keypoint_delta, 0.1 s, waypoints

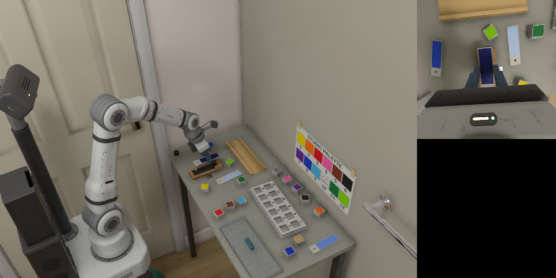R -84 1148 1305, 27 96 12, 42 0 -91, 32. Base. Camera 2022, -4 63 78, 100 7 0

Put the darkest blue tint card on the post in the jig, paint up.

R500500498502499498499500507 B500500500
